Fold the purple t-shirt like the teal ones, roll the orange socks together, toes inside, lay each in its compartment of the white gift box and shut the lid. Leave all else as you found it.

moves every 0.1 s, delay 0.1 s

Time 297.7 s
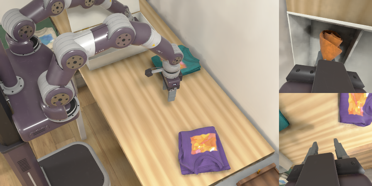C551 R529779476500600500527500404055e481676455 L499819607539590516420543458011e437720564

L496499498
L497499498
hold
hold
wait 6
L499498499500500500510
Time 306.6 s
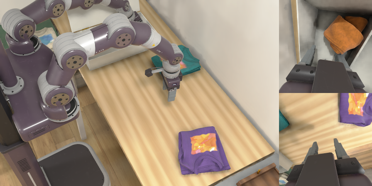C551 R529779476500600500527500404055e481676455 L499817616539591516420542458066e435724568

L496499505
L497498503
L498499502
L498499501
hold
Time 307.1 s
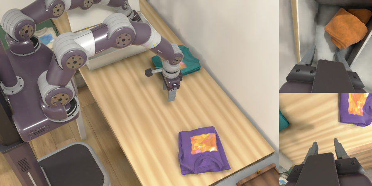C551 R529779476500600500527500404055e481676455 L498817619539591516419542458066e434726569

hold
hold
L499496499
L498494499
L497490498
L496487498
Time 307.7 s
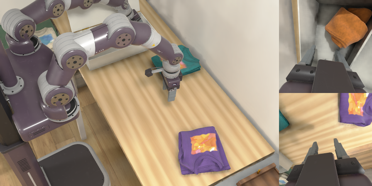C551 R529779476500600500527500404055e481676455 L497816619539591516420542458066e433725569

L496483499
L496482499
L495481498
L495481498500500500500
L495481498
